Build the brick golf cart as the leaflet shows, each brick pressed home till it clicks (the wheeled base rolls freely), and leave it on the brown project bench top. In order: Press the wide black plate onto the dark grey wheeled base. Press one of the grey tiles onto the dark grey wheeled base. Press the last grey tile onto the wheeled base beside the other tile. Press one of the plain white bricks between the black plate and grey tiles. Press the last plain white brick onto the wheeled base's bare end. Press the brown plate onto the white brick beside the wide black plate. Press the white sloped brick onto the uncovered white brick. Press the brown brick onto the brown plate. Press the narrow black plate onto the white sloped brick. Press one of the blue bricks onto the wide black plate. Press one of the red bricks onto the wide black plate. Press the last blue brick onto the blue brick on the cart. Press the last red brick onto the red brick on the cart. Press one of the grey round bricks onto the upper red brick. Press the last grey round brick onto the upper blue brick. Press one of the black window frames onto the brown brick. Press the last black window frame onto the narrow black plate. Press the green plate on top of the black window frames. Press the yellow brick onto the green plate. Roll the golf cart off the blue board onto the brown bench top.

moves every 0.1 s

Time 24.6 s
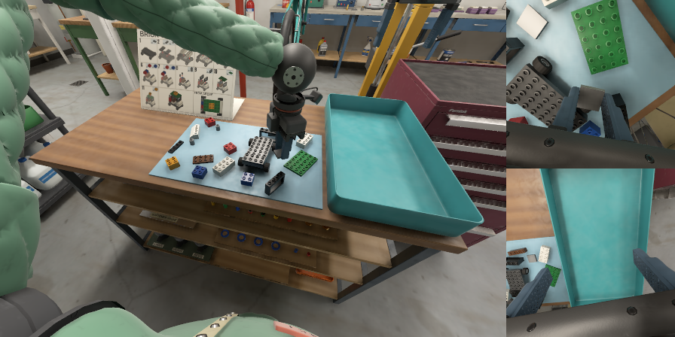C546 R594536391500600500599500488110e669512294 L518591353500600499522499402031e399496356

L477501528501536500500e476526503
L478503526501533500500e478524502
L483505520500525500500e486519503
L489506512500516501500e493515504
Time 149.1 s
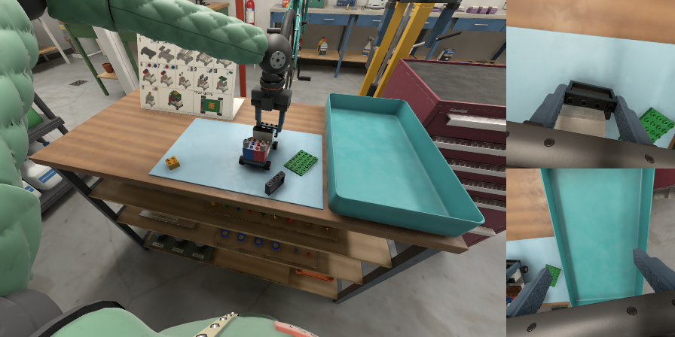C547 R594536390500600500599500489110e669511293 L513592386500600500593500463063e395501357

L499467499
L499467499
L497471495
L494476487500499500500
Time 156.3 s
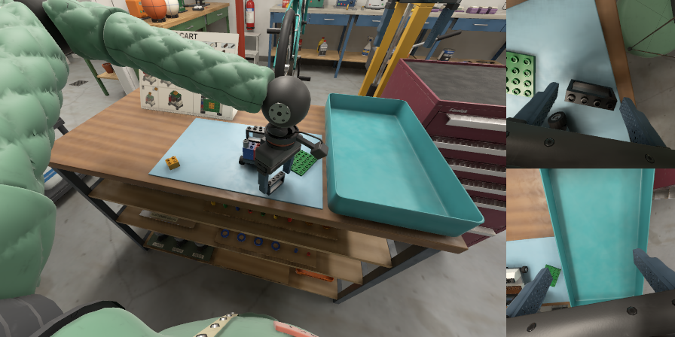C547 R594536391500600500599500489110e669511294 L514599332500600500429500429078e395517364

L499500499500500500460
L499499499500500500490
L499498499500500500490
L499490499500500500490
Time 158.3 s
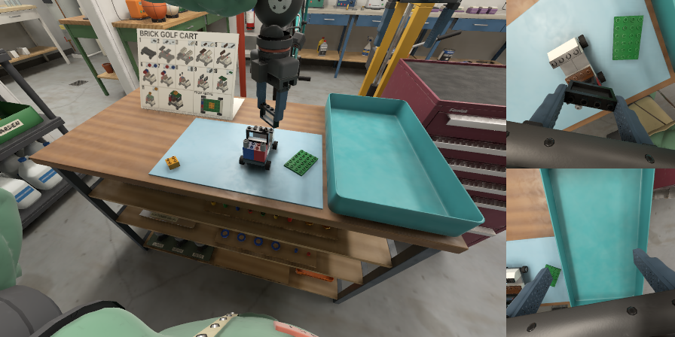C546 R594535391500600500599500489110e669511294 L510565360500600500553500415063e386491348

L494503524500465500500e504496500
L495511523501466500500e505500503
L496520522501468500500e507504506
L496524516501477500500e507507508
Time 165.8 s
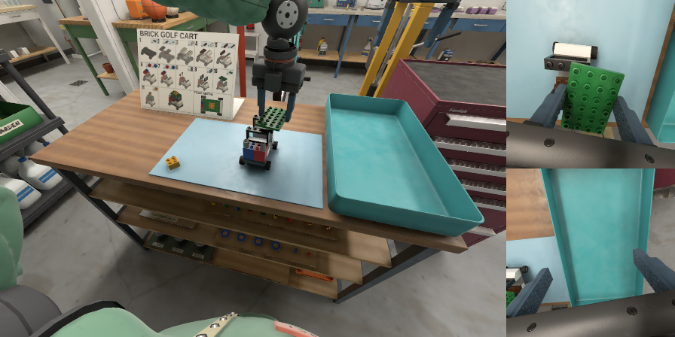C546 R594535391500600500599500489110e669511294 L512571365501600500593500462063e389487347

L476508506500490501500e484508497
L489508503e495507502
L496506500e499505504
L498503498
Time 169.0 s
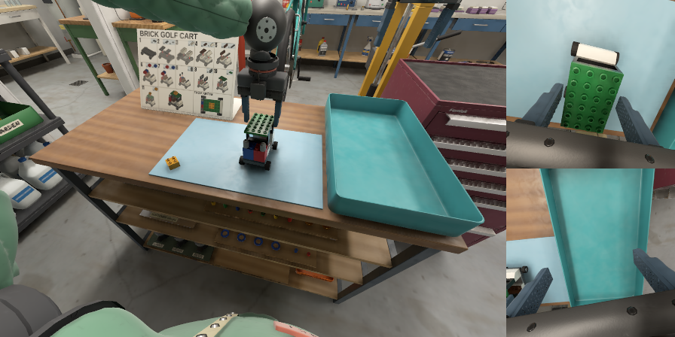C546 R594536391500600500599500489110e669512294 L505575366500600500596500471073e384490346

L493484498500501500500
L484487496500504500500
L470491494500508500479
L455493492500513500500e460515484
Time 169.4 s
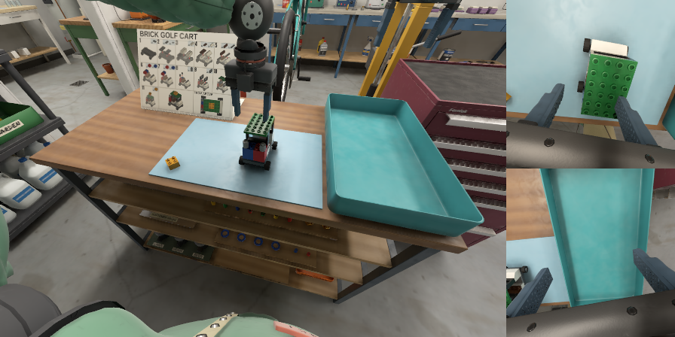C546 R594536391500600500599500489110e668511294 L496570365500600500593500462058e376490342

L446494490500515500500e453518478
L445495489500515500500e452521476
L445503489500515501500e454526476
L445515489500516501500e454532475
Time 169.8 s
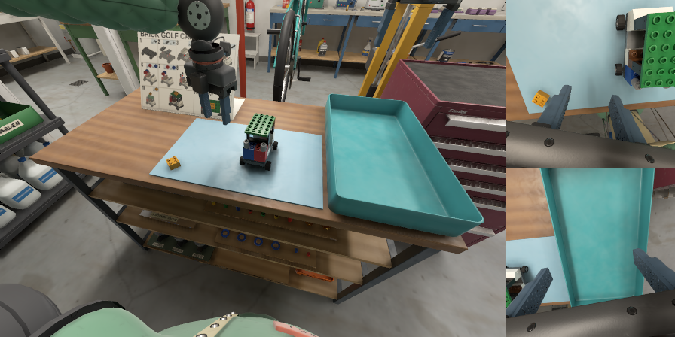C546 R594535391500600500599500488110e669512294 L473571361500600501582500442052e355498330

L445526489499516501500e454537474
L445529489499515500500e455539471
L446530489500515500500e458540468
L447532489500515501500e461541467
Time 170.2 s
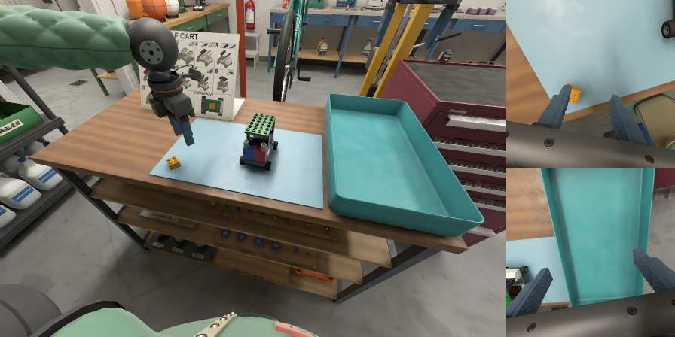C546 R594536391500600500599500489110e669512294 L450584357501600500566500425052e333514316

L458532491500512501500e471534473
L472533494500508501500
L485525497500504501500
L495511498
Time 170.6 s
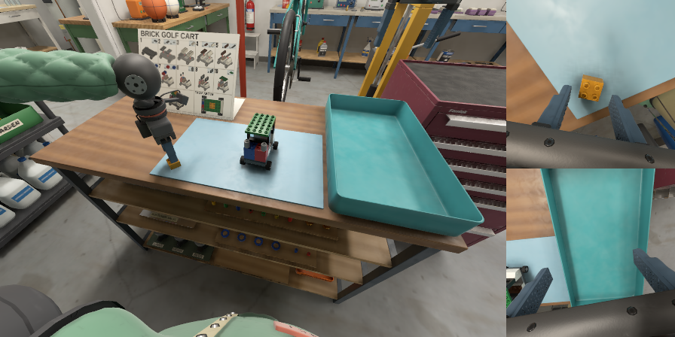C546 R594535391500600500599500488110e670512294 L439596355500600499558500418052e324527306

L499501499
L501498499501500500500
hold
hold
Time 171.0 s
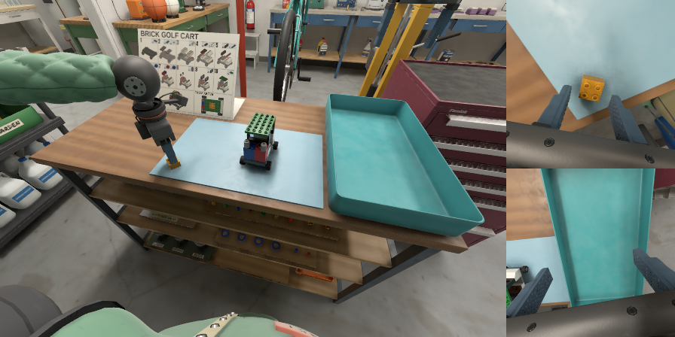C546 R594535391500600500599500489110e669512294 L439596355500600500558500418052e323527306

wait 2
L501499499
hold
L501498499
hold
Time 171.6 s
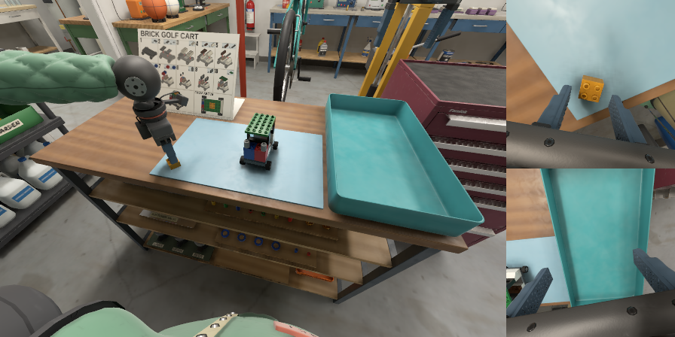C546 R594535391500600500599500489110e669512294 L439597355500600500558500418052e324527306

hold
L500509499
L500519499
L501517499
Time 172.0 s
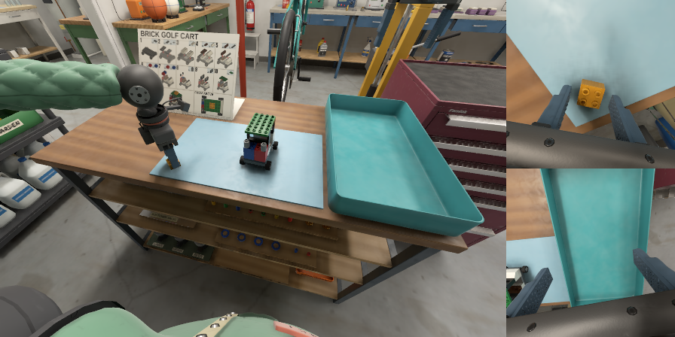C546 R594535391500600500599500488110e669512294 L439601355500600500558500418052e324529307

L500510499500500500460
L500503499500500500460
L500500499500500500460
L501498499500500500460
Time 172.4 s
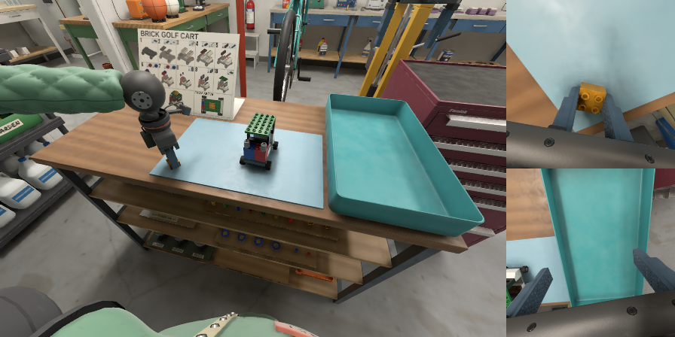C546 R594535391500600500599500489110e669512294 L439604355500600500558500418031e324530307

L501499499500500500490
L500499499500500500490
L500497499500500500490
L500490499e502494502
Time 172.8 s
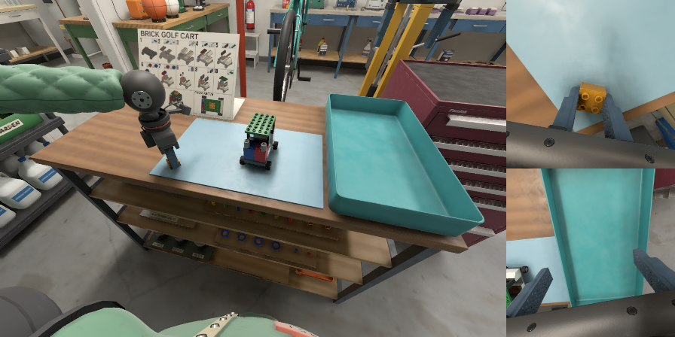C546 R594535391500600500599500488110e669512294 L439603355500600500558500418031e324530307

L502482499e504490503
L510471500500497500500e509484509
L521464503500494500500e518476519
L537461505500490500500e530467532
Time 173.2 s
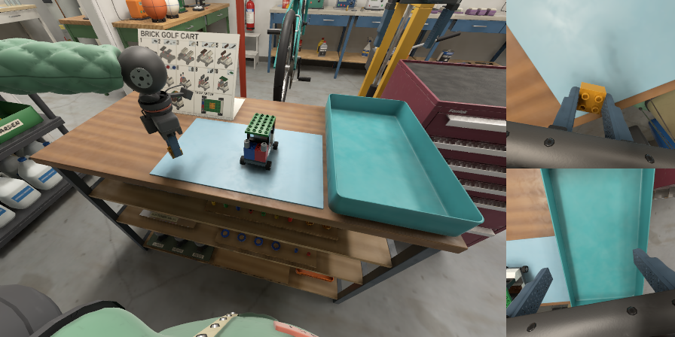C546 R594535391500600500599500489110e670512294 L445591356500600500563500422031e327523310

L550460507500486500500e542460541
L555460508500485500500e547458541
L555461508500485500500e549460537
L555462507500485500500e551462534
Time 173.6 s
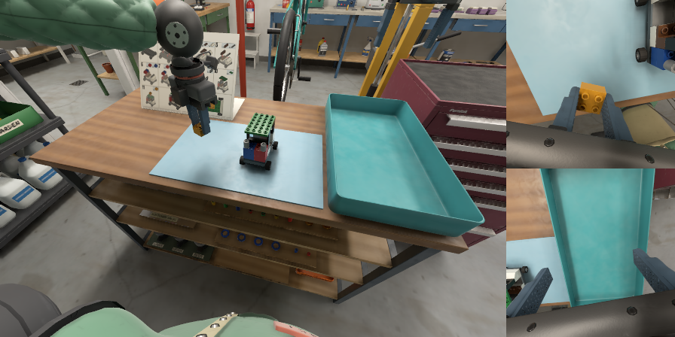C546 R594536391500600500599500488110e669512294 L465576359500600500577500436031e345505325

L554465507501484499500e552466531
L553480507501484499500e551473530
L552494508500485499500e554479531
L551502508500486500500e554485530
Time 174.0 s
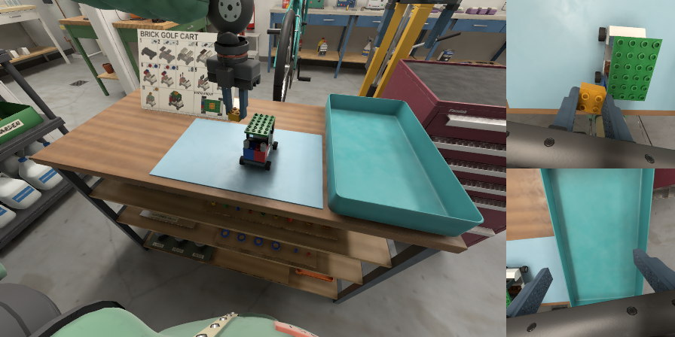C546 R594536391500600500599500489110e669512294 L491568363499600500591500458031e367491337

L546504507500487499500e549489525
L534504504500490499500e537495519
L520504502501493499500
L508505501
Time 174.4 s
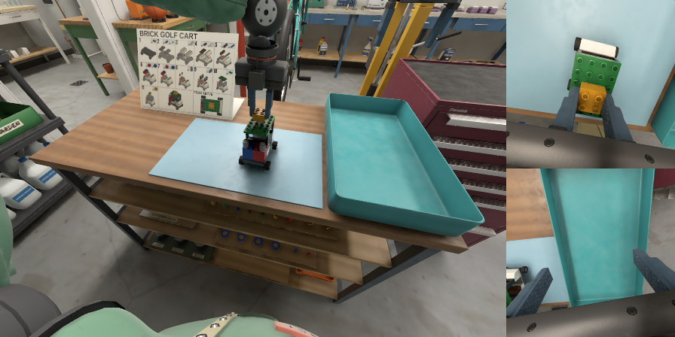C547 R594536391500600500599500488110e668511294 L504569365499600500595500470031e382487344

L501505500
hold
hold
L499499499
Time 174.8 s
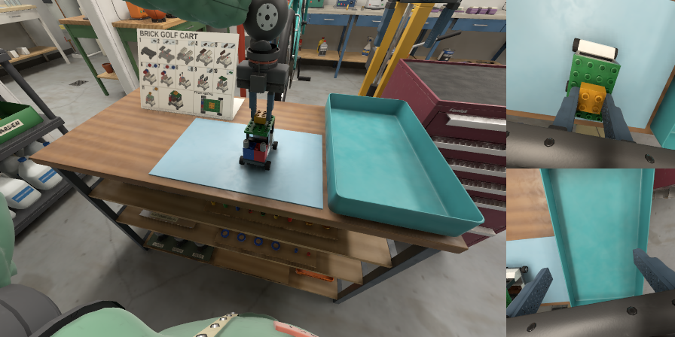C546 R594535391500600500599500489110e669511294 L505571365500600500596500471031e383487344

hold
hold
hold
L498499499
L497499499
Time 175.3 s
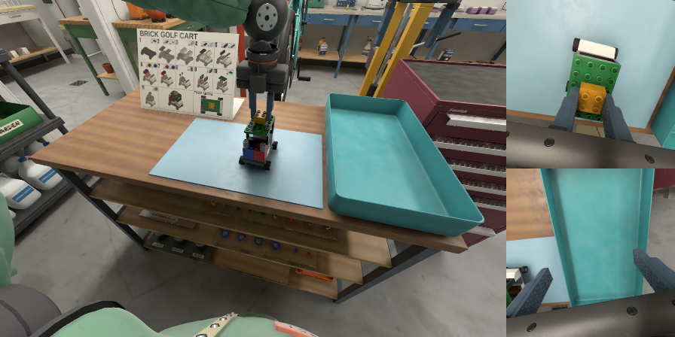C546 R594535391500600500599500489110e669511294 L505571365500600500596500470031e383487344

hold
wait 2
L499500499
L499501499500499500500
L499503499
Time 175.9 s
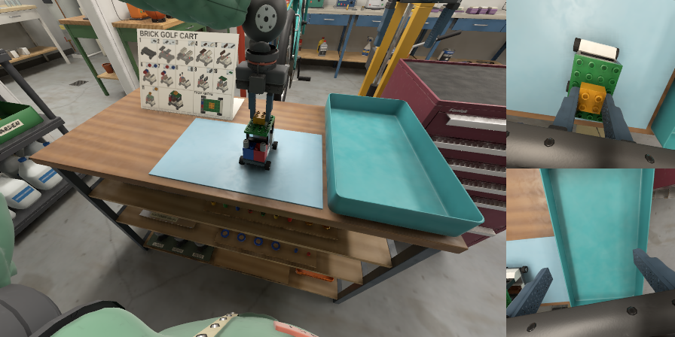C546 R594535391500600500599500489110e669511294 L504572365500600500596500471031e383488345

L499505499
L498507499
L498508498
L499504499
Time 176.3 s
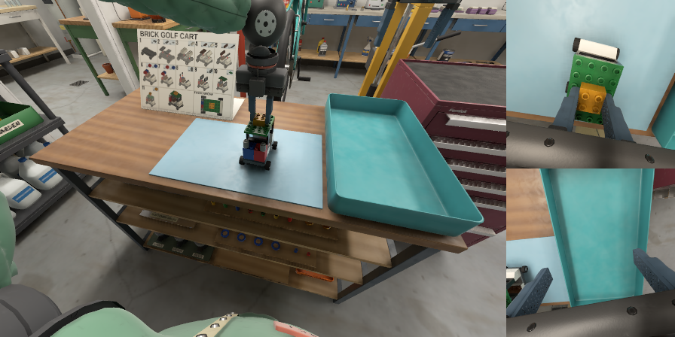C546 R594535391500600500599500488110e669512294 L504573365500600500596500471031e383488345

L499500499
hold
hold
hold
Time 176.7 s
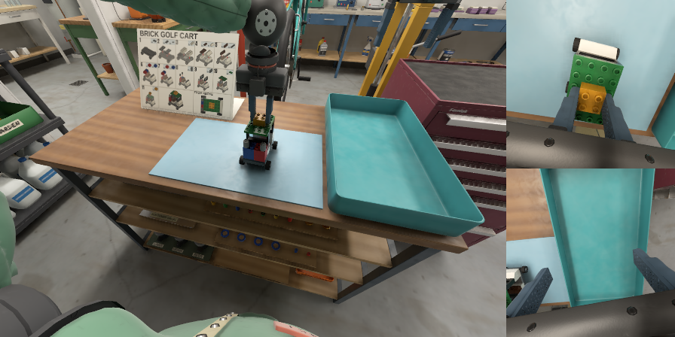C546 R594536391500600500599500489110e669511294 L505573365500600500596500471031e383488345

hold
hold
hold
hold
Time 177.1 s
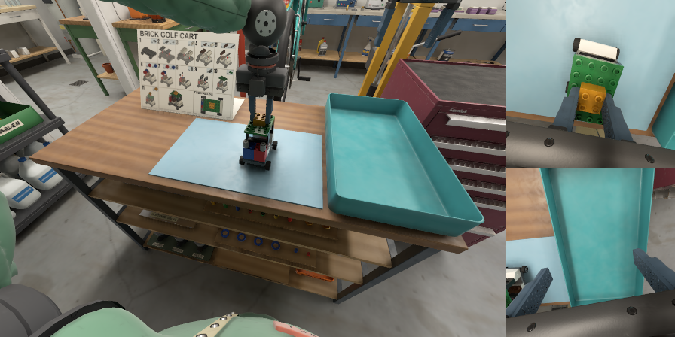C546 R594535391500600500599500489110e669511294 L505573365500600500596500471031e383488345

L499498499
L499495499
L499491499
L499489499e502498500
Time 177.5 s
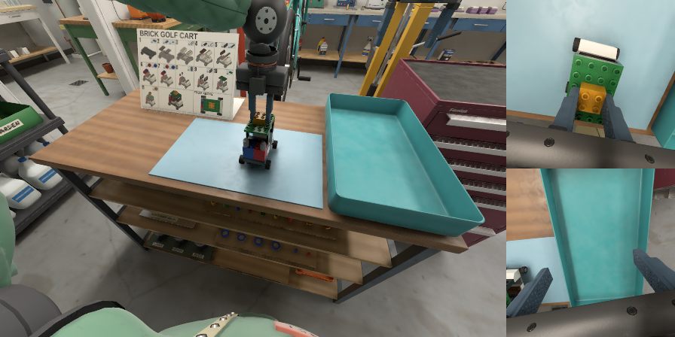C546 R594535391500600500599500488110e669511294 L505572365500600500596500471031e383488345

L499490502e503498501
L500492506
L502496512
L504498517
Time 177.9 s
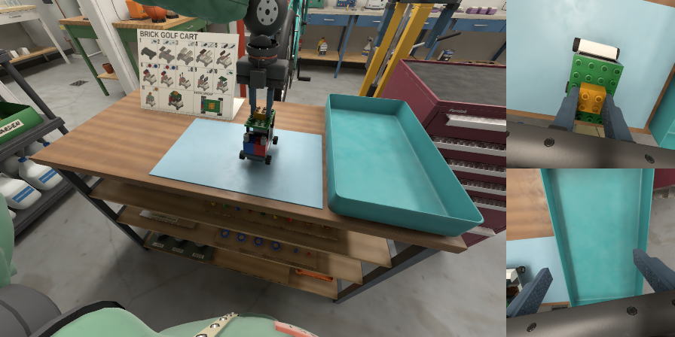C546 R594536391500600500599500489110e669512294 L505570368500600500596500471031e384487345

L505498524
L507498529500499500500e515507512
L508499534e518507513
L508499537e519509514
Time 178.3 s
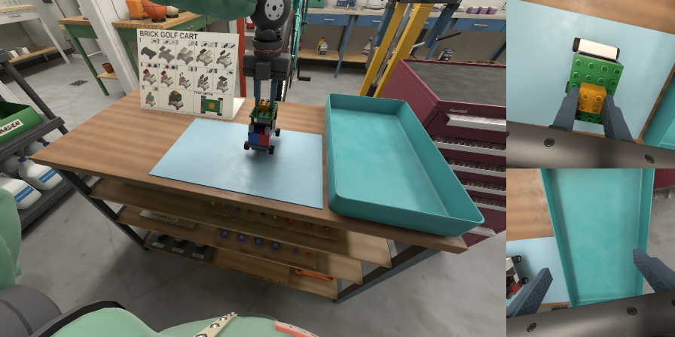C547 R594536391500600500599500489110e669512294 L508569380500600500596500472031e388489348

L509499541501499500500e520511516
L510499542e522512517
L510499542500499499500e524512516
L509499542500499499500e525513516
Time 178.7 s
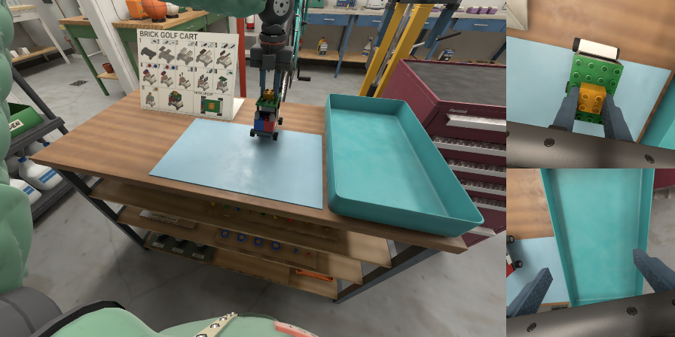C547 R594536390500600500599500489110e669512293 L513570398500600499596500473031e396492353

L509499541501499500500e526513516
L509498538501499500500e527513516
L508499535e525514515
L507498532501499500500e524513513
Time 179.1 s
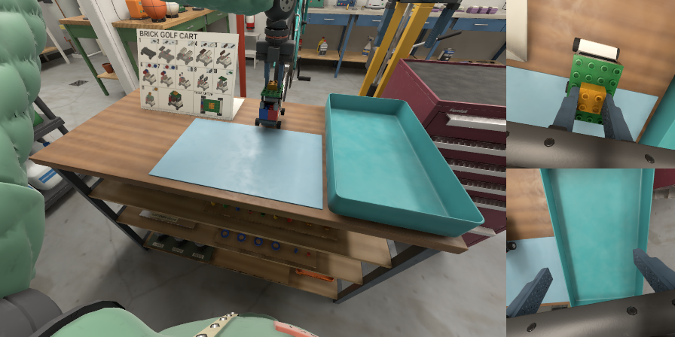C547 R594536390500600500599500488110e669511293 L517570416500600499597500475031e405496358

L505498526e522512511
L504498520e520511510
L502498513e515509508
L502499508500499499500
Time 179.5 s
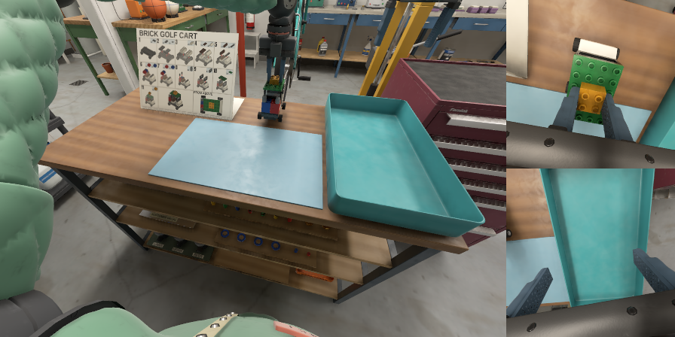C547 R593535390500600500599500489110e668511293 L519570425500600500597500475031e410498360

L500504503
L499508500
L499509499
L499506499
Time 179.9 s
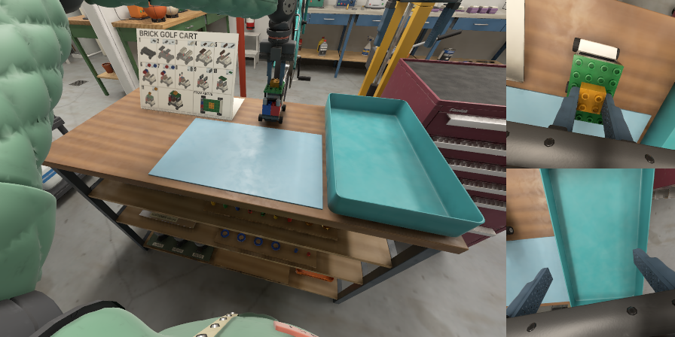C547 R594535390500600500599500489110e669511293 L520574426500600500597500476031e411500362

L499502499
L499500499
hold
hold
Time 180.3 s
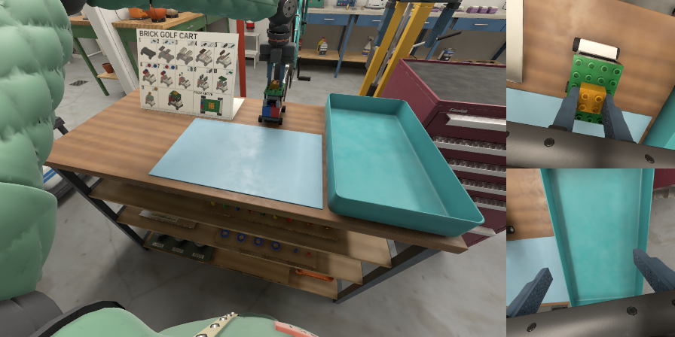C547 R594535390500600500599500488110e669511293 L520575426500600500597500476031e411501362

hold
L499500499500500500515
hold
hold
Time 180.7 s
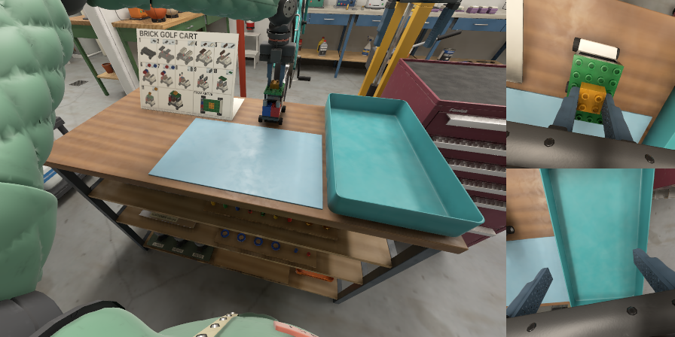C547 R594536390500600500599500489110e669511293 L520575426500600500597500476039e411501362

hold
hold
hold
L498494498
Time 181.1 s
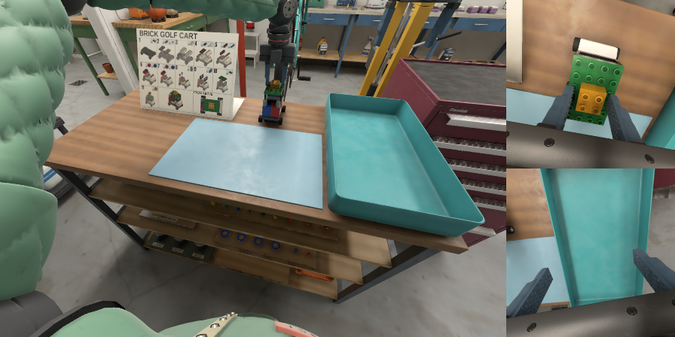C547 R594535390500600500599500489110e669511293 L520575426500600500597500476046e411501362

L498486499
L499475499500500500514e508494499
L499465499e510490498
L499461499500500500531e509490497
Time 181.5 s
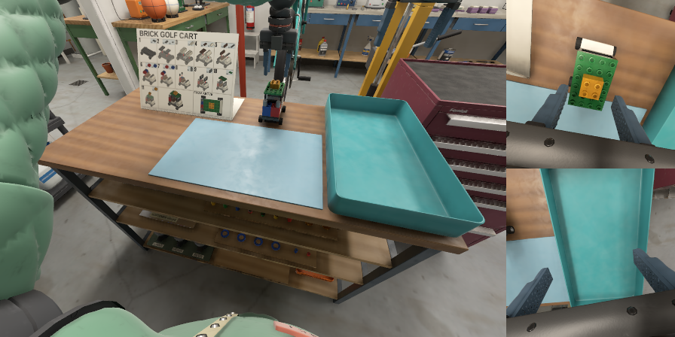C547 R594536390500600500599500488110e669511293 L520564426500600500597500476070e411497360

L499460499e509491497
L499465499
L499474499
L499483499
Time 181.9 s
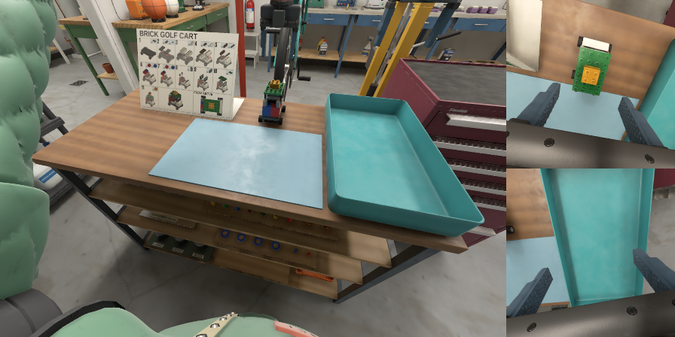C547 R593535390500600500599500489110e668511293 L520551426500600500597500476080e412491358

hold
hold
L498499499
hold
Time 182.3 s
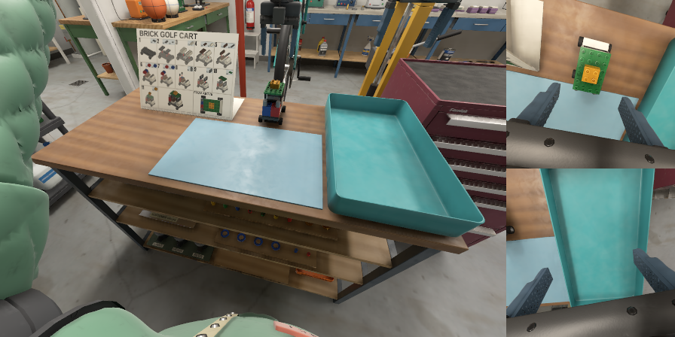C547 R594536390500600500599500489110e669511293 L520550426500600500597500476080e412491357

hold
hold
hold
hold
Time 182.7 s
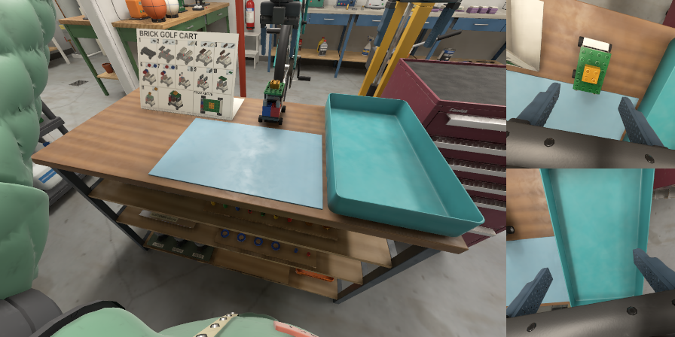C547 R594535390500600500599500489110e669511293 L520550426500600500597500476080e412491357

done
